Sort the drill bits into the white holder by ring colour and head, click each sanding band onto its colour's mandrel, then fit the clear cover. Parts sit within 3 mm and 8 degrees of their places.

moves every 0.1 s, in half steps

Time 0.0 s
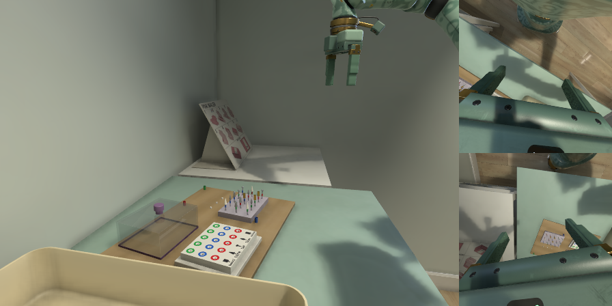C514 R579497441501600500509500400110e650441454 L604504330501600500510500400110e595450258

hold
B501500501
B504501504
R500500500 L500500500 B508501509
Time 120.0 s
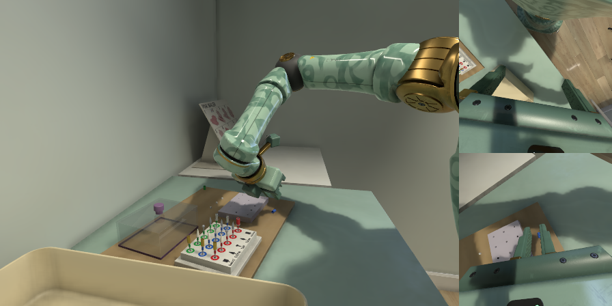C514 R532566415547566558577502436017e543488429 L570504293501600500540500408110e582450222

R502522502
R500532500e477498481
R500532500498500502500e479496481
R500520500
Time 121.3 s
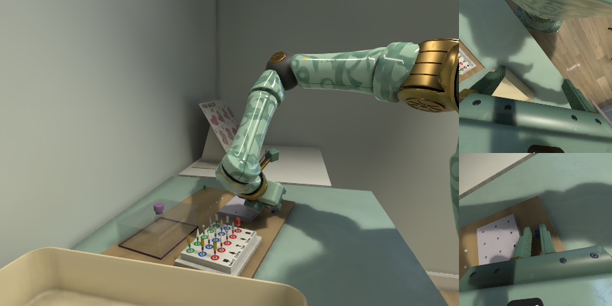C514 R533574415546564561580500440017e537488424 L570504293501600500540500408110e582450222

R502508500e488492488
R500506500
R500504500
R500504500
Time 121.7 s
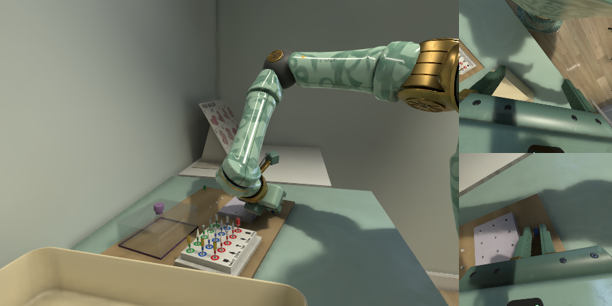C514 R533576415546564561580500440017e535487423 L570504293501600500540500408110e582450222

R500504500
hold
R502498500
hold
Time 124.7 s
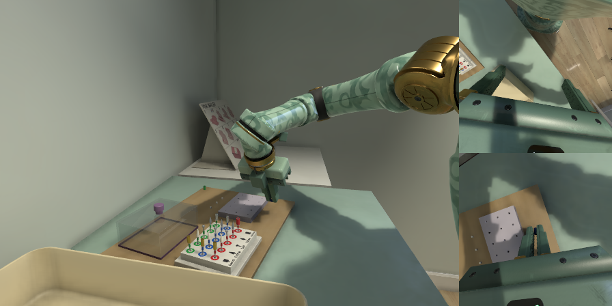C514 R531567412527589538585497447007e568511441 L570504293501600500540500408110e582450222

R497504492467498521500e575554501
R495504491466496519500e568550496
R494502489467496521500e565550489
R494500487467496521500e564558481
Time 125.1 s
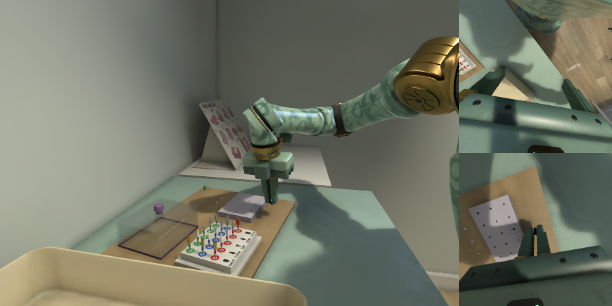C514 R530568410513598515586496449007e583522440 L570504293501600500540500408110e582451222

R494500487467498521500
R494502489466498519500
R494500489466496519500
R494498487467496521500
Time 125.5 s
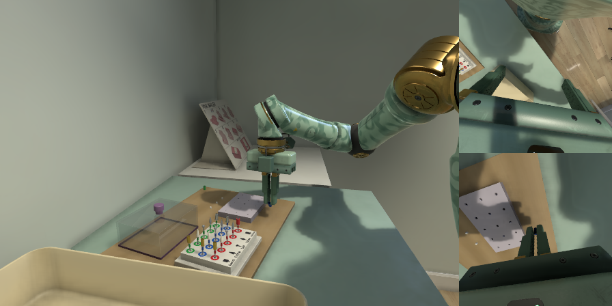C514 R528568407499600490588496452007e595536434 L570504293501600500540500408110e582450222

R494498487467498521500
R496498488466498519500e525560448
R496498488466496519500
R494496487467496521500
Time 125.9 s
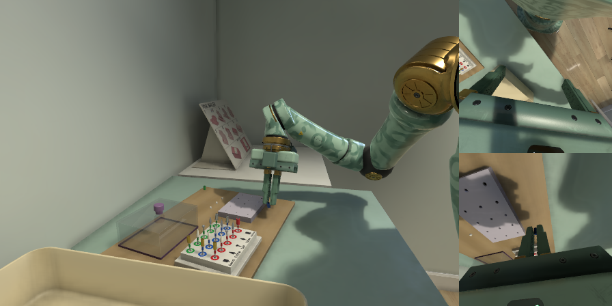C514 R528568405487594469589497454007e601548423 L570504293501600500540500408110e582450222

R494494489467498521500
R496494488466498519500
R496498488468496519500
R497518492479498511500
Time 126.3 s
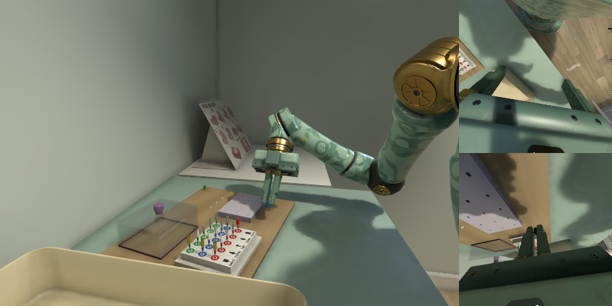C514 R526567402474579445590500457007e603555415 L570504293501600500540500408110e582450222

R500538498e496530458
R500540500500500500500
R500532500
R500516500500500500500
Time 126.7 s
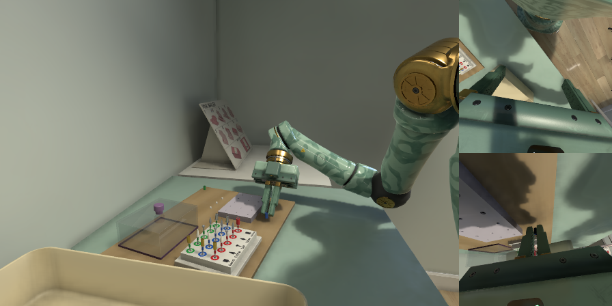C514 R526574402473577442591500458007e602560407 L570504293501600500540500408110e582450222

R502506500
hold
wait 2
R500502500
hold
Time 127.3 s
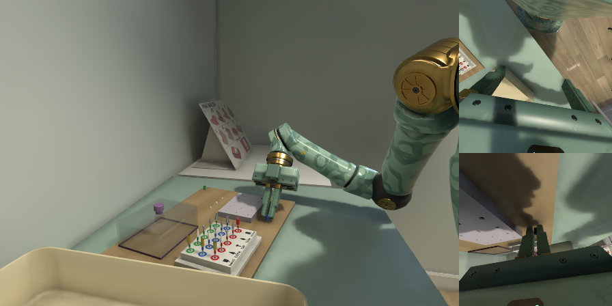C514 R526575402473577442591500457007e602560407 L570504293501600500540500408110e582450222

R500504500
hold
R502504500
hold
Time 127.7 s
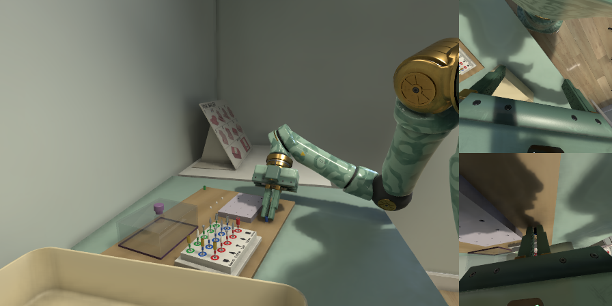C514 R526576402473577442591500457007e602561406 L570504293501600500540500408110e582450222

R500502500
R500502500
R500500500
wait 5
R500500500500500500510
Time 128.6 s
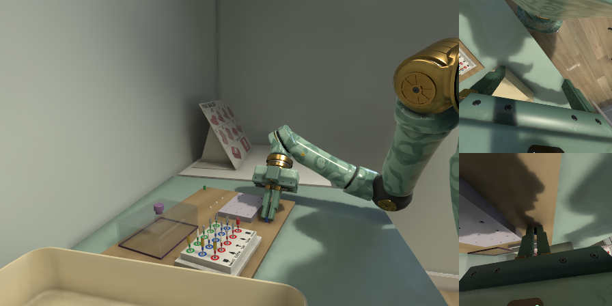C514 R526576402473577442591500457007e602561406 L570504293501600500540500408110e582450222

hold
hold
hold
R502498502
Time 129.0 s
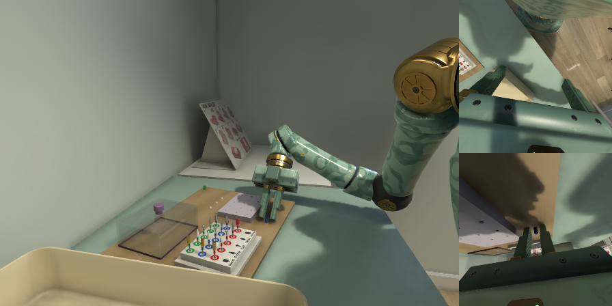C514 R526576402473577442591500457017e602561406 L570504293501600500540500408110e582450222

R505478509
R509452519
R509446517
R505458507
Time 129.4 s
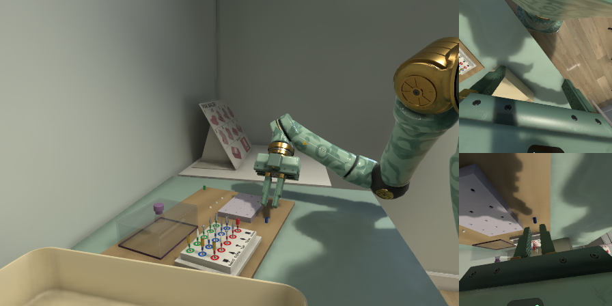C514 R527568405473577442590500457017e604556413 L570504293501600500540500408110e582450222

R500476500505508493500
R497492496514520486500e499492510
R495502495519526481500
R495504495519528479500
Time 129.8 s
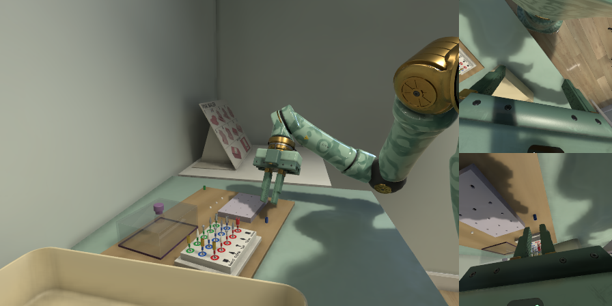C514 R527566404474585454584496445017e604553416 L570504293501600500540500408110e582450222

R497502496519528479500
R497502496519528479500
R497502494519528481500e486472532
R497502494519526481500
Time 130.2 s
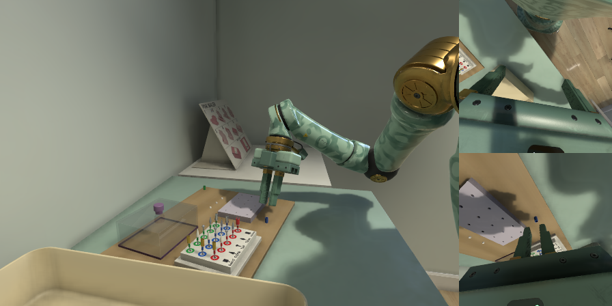C514 R526567403479594472570494428017e603548423 L570504293501600500540500408110e582450222

R499500494519526479500
R499500496519528479500
R499500496519528479500e462448544
R499500496519528481500
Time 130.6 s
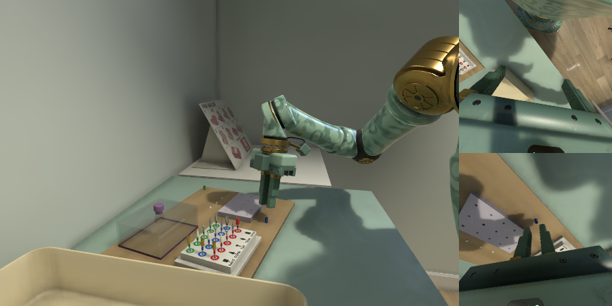C514 R526568402490599489553496416017e596538432 L570504293500600500540500408110e582450222

R499500494518528481500
R501500494517526479500
R499498496512518486500
R500498498
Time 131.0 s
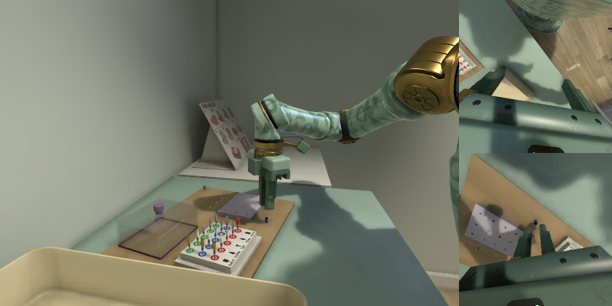C514 R526568401500600500540500408017e586525439 L570504293501600500540500408110e582450222

hold
R502498500500500500500
hold
R500500500
